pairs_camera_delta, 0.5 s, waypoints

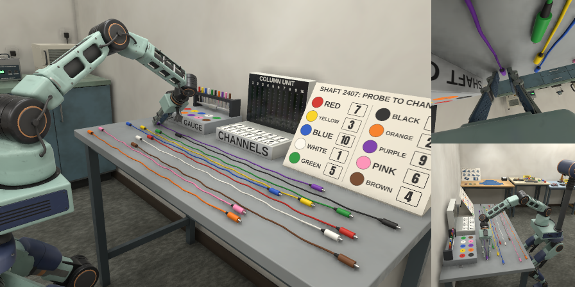R -250 -104 1431, -53 42 74, -74 20 -64, 24. Base. Camera 402, 3 -94 -33

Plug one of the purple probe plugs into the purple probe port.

position x=+0 y=+1 z=+1 rotation rx=+0.0 ry=+0.1 rz=+0.0 grip=-24 | base forward=+0 left=+0 turn_left=+0.0
